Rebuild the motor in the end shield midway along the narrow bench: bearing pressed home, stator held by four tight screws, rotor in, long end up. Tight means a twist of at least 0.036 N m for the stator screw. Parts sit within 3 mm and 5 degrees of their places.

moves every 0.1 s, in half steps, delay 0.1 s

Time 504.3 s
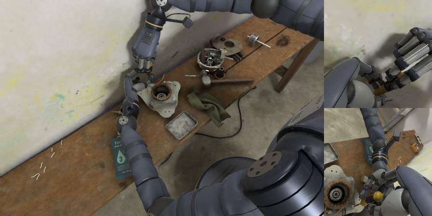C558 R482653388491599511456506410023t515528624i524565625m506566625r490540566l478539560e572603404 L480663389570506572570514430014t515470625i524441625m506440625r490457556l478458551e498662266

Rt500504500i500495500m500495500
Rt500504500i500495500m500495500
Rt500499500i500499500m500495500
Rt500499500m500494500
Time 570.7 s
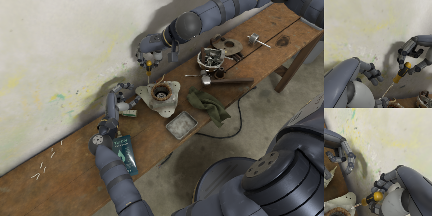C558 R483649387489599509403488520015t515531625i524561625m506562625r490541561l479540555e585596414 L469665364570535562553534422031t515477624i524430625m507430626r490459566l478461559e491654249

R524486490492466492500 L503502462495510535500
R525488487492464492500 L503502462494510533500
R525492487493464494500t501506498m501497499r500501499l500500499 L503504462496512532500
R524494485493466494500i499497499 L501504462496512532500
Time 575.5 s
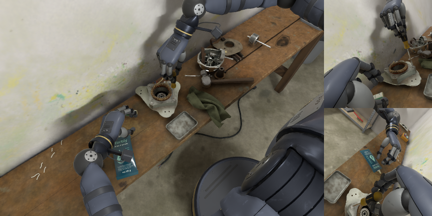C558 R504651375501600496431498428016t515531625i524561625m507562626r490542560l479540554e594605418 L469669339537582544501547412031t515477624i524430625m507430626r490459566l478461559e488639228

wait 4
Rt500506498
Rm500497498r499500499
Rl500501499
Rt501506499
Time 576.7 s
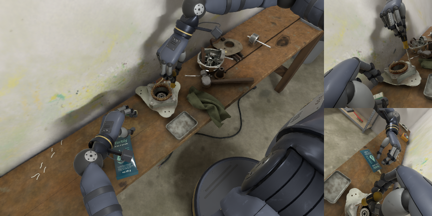C558 R504651375501600496431498428015t515531625i523561625m507561625r490542559l478541553e594605418 L469669339537582544501547412031t515477624i524430625m507430626r490459566l478461559e488639228

hold
hold
Rt501508498l500500499
Rr500500499
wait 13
R504498494503502497500
R505496491504504494500
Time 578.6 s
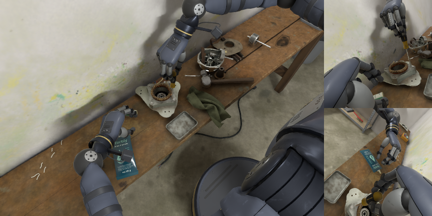C558 R504651375502600497430499428015t515531625i523561625m507562625r490542557l478541552e594604418 L469669339537582544501547412031t515477624i524430625m507430626r490459566l478461559e488639228

R504496494505502496500
hold
R502500499500500500500
hold
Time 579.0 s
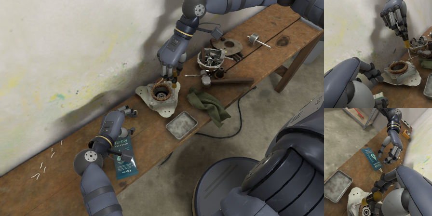C558 R505651374503600499430501429015t515531625i523561625m507562625r490542557l478541552e593603418 L469669339537582544501547412031t515477624i524430625m507430626r490459566l478461559e488639228

hold
hold
R499500498
hold
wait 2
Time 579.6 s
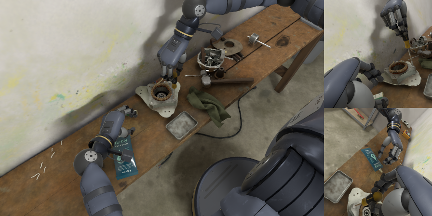C558 R505651374503600498430501429015t515531625i523561625m507562625r490542557l478541552e593603418 L469669339537582544501547412031t515477624i524430625m507430626r490459566l478461559e488639228

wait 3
R501500502
Rt500508498m500498500
hold
hold
R502502499
R502504499e500496500
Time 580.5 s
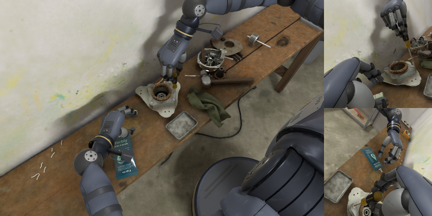C558 R505651374503600498430501429015t514532625i523561625m507562626r490542557l478541552e594603418 L469669339537582544501547412031t515477624i524430625m507430626r490459566l478461559e488639228

Rt501505499i500497499e500496500
Rr500500501l501500501
R500502500
Rr500499502
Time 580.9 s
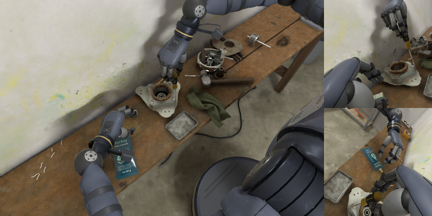C558 R505651374503600498430501429015t514531625i524561625m507562626r490542559l479541553e594603418 L469669339537582544501547412031t515477624i524430625m507430626r490459566l478461559e488638228

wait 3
R500504500
hold
Rt502506498i499497499l500499501
hold
Rt502507498i499496499r500501499l501500500
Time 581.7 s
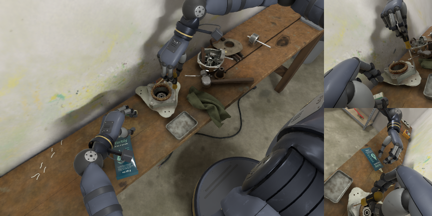C558 R505651374503600498430501429015t515531624i524561625m507562626r490541560l478540554e593603418 L469669339537582544501547412031t515477624i524430625m507430626r490459566l478461559e488638228

Rm499497499l500501499
R503500501r500501498
R503496501l500500499
R500496500t501506499
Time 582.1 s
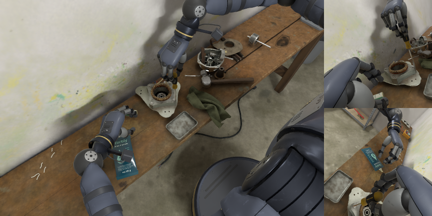C558 R505651374503600498430501429015t515531624i524561625m506562626r490542558l478541553e594603418 L469669339537582544501547412031t515477624i524430625m507430626r490459566l478461559e488638228

Rt501505499i499497499m500498499
R500498500r500500501l501500501
hold
hold
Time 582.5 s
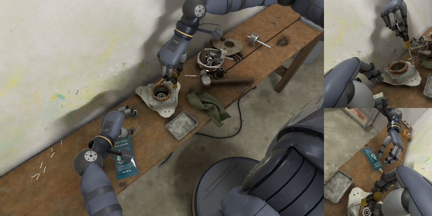C558 R505651374503600498430501429015t515531625i523562625m506562625r490542559l479541553e594603418 L469669339537582544501547412031t515477624i524430625m507430626r490459566l478461559e488638228

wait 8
Rt499505499r500499501
hold
hold
hold
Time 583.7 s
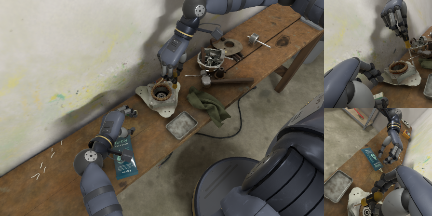C558 R505651374503600498430501429016t514531625i523562625m506562625r490541560l479541554e594603418 L469669339537582544501547412031t515477624i524430625m507430626r490459566l478461559e488638228

hold
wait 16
R496498502500504500500t501506498
R492498501500508500500
R494498501500506500500
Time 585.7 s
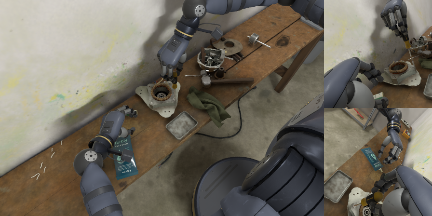C558 R504651375503600498428501430015t514531624i523562625m506562625r490541560l479541554e593602418 L469669339537582544501547412031t515477624i524430625m507430626r490459566l478461559e488638228

R498500501
hold
hold
hold
hold
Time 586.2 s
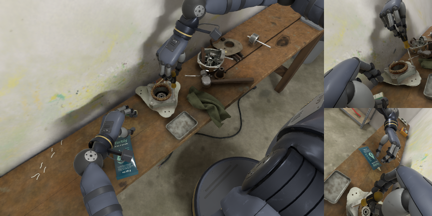C558 R504651375503600498427501432015t514531624i523562625m506562625r490541560l479541554e593602418 L469669339537582544501547412031t515477624i524430625m507430626r490459566l478461559e488638228

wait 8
R499500498
R496500495
hold
hold
hold
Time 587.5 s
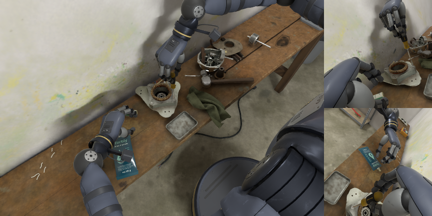C558 R503651374503600498427501432015t514531624i523562625m506562625r490541560l479541554e593602418 L469669339537582544501547412031t515477624i524430625m507430626r490459566l478461559e488638228

R500502500
R500504500
R500504500
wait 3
R502504499
hold
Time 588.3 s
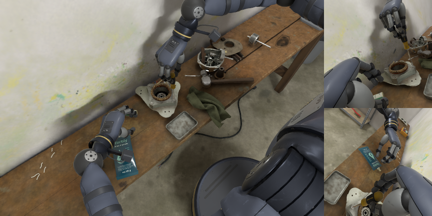C558 R503652374503600498427501432015t514531624i523562625m506562625r490541560l479541554e593603418 L469669339537582544501547412031t515477624i524430625m507430626r490459566l478461559e488638228

hold
Rt501506499i500496499r500500499
Rt502507499m501497499r500501499
R501502502i499495499r500501498l500500499
R501500502
R500496500
R500496500
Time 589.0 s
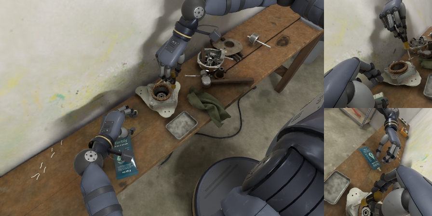C558 R503651374503600498427501432015t515531625i523561626m507562625r490542558l478541553e593603418 L469669339537582544501547412031t515477624i524430625m507430626r490459566l478461559e488638228

Rt500505499i500497499m500498500
Rr500500501l500500501
hold
Rt501506499i499497499
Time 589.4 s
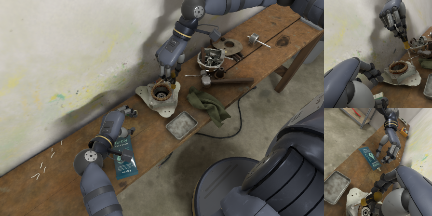C558 R503651374503600498427501432016t515531625i524561625m507562626r490542558l478541553e593603418 L469669339537582544501547412031t515477624i524430625m507430626r490459566l478461559e488638228

R501498502
R502498504
hold
hold
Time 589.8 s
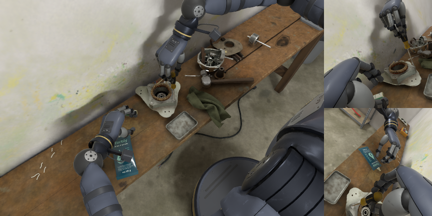C558 R504651375503600498427501432016t515531625i524561625m507562626r490542559l478541554e593603418 L469669339537582544501547412031t515477624i524430625m507430626r490459566l478461559e488638228

hold
R499500503
R498500505
hold
hold
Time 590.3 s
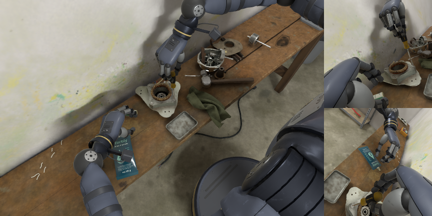C558 R503651375503600498427501432016t515531625i524561625m507562626r490542559l478541554e593603418 L469669339537582544501547412031t515477624i524430625m507430626r490459566l478461559e488638228

hold
hold
R500500500
hold
hold
R500502500
R500504500
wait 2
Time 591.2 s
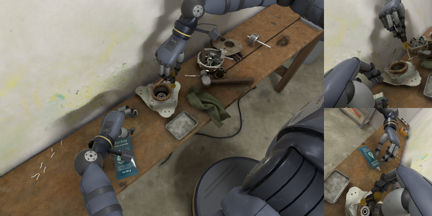C558 R503652375503600498427501432016t515531625i524561625m507562626r490542559l478541554e593603418 L469669339537582544501547412031t515477624i524430625m507430626r490459566l478461559e488638228

hold
R500502500
hold
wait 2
R501500497502530499500e512478508 L508498509501496487500
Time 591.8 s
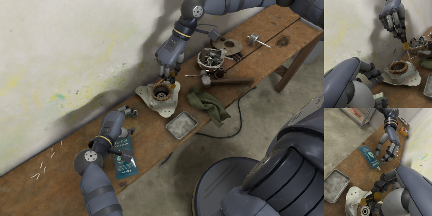C558 R503652375503600498427501432016t515531625i524561625m507562626r490542559l478541554e593603418 L469669339537582544501547412031t515477624i524430625m507430626r490459566l478461559e488638228

R503500497503560497500 L515496520501492471500
R506500498503572497500 L518494523498490466500
R506500498504572498500t502507498m499497498 L518494523498490466500
R503500497504572498500i499496499 L518494523500490465500
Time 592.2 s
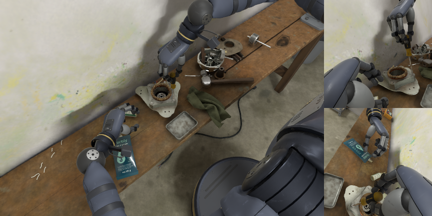C558 R504652375505600499406504467015t515531625i524561625m507562626r490542559l478541554e595595420 L472668343550574546515545412031t515477624i524430625m507430626r490459566l478461559e489641231

R503500497503572497500t502508498r500500499l501500499 L518496523500490465500
R503500497503572497500 L518496523498490466500
R503500497504574498500l500500499e467488484 L521496524499490468500
R501500497504574498500 L520496522499490468500
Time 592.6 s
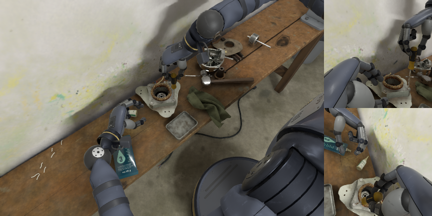C558 R505652374506600498402506519015t515531625i523561625m506561625r490542558l479541553e590592417 L477666348563559550533538413031t515477624i524430625m507430626r490459566l478461559e490645233

R502500499503572497500 L520496522500490465500
R502500499503572497500e446496466 L520496522500490465500
R500500500505572496500 L521496524498490466500
R499500498505572496500 L521496524498490466500
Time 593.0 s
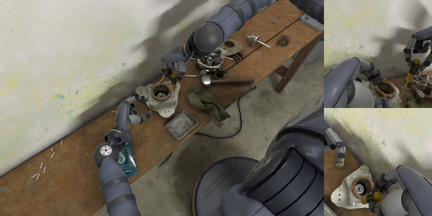C558 R505652374506600498426506567015t516531625i523562626m506561625r490542558l478541552e580592411 L482665353573542555547527416031t515477624i524430625m507430626r490459566l478461559e492648236

R501502497503572497500e447504457 L520496522499490468500e506512504
R502502499503572497500 L522496521499490468500
R500500500502572495500e452498453 L523496523498490466500
R499500498502572495500t500507498r499500499 L527498528500490465500
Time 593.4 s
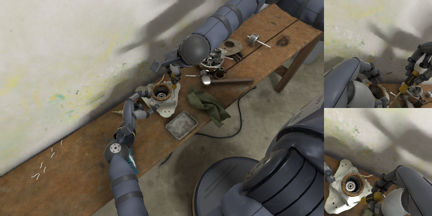C558 R505652374506600497471505595015t516531625i523561625m506561625r490542558l478541552e570592402 L486663358577523560558513420031t515477624i524430625m507430626r490459566l478461559e494651237

R500500500503566497500 L533498532499492468500
R502500499504542498500 L545500539499494477500
L552502545499496487500
Rt500505499i500497499m501499500 L550502542500498496500
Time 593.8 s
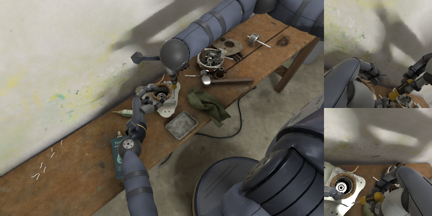C558 R505652374507600496509503600015t515531625i523561625m506561625r490542557l478541552e565594396 L494663366577508564564500423031t515477624i524430625m507430626r490459566l478461559e496655241

Rr500500501l501500501 L540502533
L530502524
Rm500498499r500500502 L523502518e495502513
R500500500 L515502511e494500507
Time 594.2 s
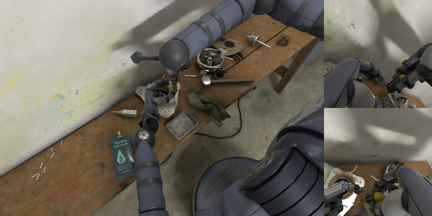C558 R505652374507600496509503600016t514531625i524561625m507562626r490542558l478541553e565594396 L502663373576507564564500423031t515477624i524430625m507430626r490459566l478461559e496657245

Le496498502
R500500500
hold
Lt500496500i500503500m499506499
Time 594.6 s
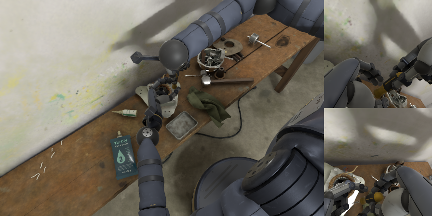C558 R505652374507600496509503600016t514531625i524561625m507562625r490542559l479541553e565594396 L504663373576507564564500423031t515477624i524430625m507430626r490459566l478461559e496657246

Lt500495500i500504500
Rt502506498l500500501 Lm500506499
Lt500496500i500504500m500505500
Lt500496500i500504500m500504500
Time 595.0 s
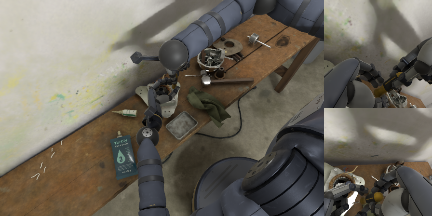C558 R505652374507600496509503600016t515531625i524561625m507562625r490542559l478541554e565594396 L504663373576507564564500423021t515472624i524435625m506437625r490459566l478461559e496657246

Lt500496500i500504500m500504500
Lt500501500i500504500m500505500
Li500504500m501500500
Li500504501m500499500
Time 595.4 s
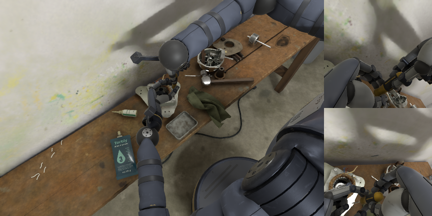C558 R505652374507600496509503600016t515531624i524561625m507562625r490542560l478541554e564594396 L504663373576507564564500423017t515472625i524439625m507440626r490459566l478461559e496656245

Li499505500
Lt500495499i499501499m499504499r500500499
Lt500490498i499503498m500506498r500500497l501500498
Lt501487497i499504498m500507498
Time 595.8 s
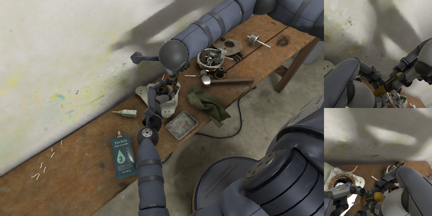C558 R505652374507600496509503600016t515531624i524561625m507562625r490542560l478541554e564594396 L504663373576507564564500423015t515470624i524440625m506440625r490459565l478461559e496656246

Rt500504499i499498499m500499500 Li499505498r500500497l501499497
Rt500501500i500499500 Li499506498m499507497r500500497
Rt500499500i500501500m500501500 Ll501500498
Rt500498500i500502500m500502500 Lr500500497l500500498
Rt500497500i500504500m500504500
Rt500496500i500505500m500505500 Lr500499497l500500498
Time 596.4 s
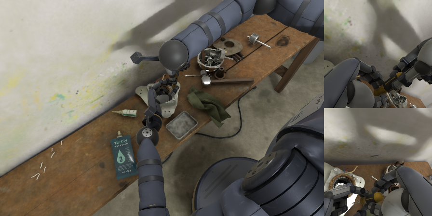C558 R505652374507600496509503600019t515529625i524563625m507563625r490542560l478541554e564594396 L504663373576507564564500423014t515470624i524441625m506441625r490460561l479460555e496656246

Rt500494500i500507500m500507500r500499503l500499502
Rr500499504l501498503 Lr500499497l500499498
Rr500499504l501499504
Rr500499503l501499503
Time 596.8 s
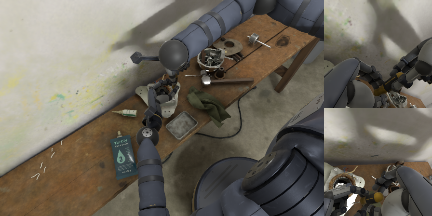C558 R505652374507600496509503600032t515523625i524570625m507570625r490541563l478539557e565594396 L504663373576507564564500423014t515470624i524441625m506441625r490459558l478459553e496657246

Rr500500502 Li499505499r500499499l500499498
R502502499503500507500r500500502l500500501e504494505
R502502499508494514500
R502500499506456513500
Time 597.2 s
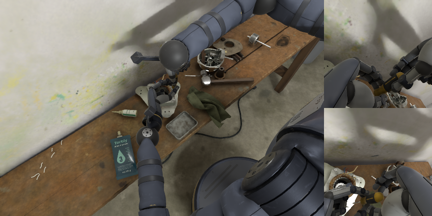C558 R505652374503600498508502600033t515523625i524570625m507571626r490541565l478539559e565594397 L504663373576507564564500423014t515470624i524441625m506441625r490458556l478458551e496657246

R501500497502414506500
R504500498500394500500e562470558
R506500498500392500500
R506498499500390500500
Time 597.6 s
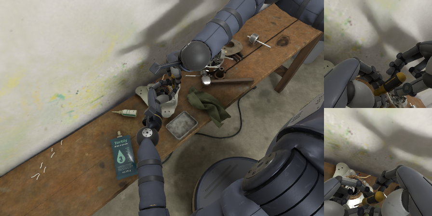C558 R505652374500600500449500586033t515523625i524570625m507571626r490541566l478539559e577589408 L504663373576507564564500423014t515470624i524441626m506441625r490458556l478458551e496656246

R505500502500390500500e585488555
R503498503498392501500
R502498504498396501500e566482533
R500500504498410501500
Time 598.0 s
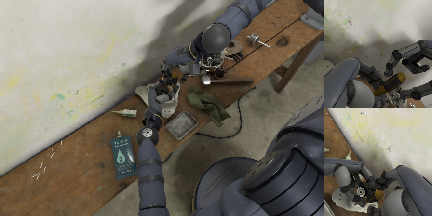C558 R506653373500600501403500523033t515523625i524570625m507571626r490541566l478539559e593586418 L504663373576507564564500423014t515470624i524441626m506441625r490458556l478458551e496657245

R498498505498424501500
R498498505498432501500
R498498505498434501500
R497500503498434501500
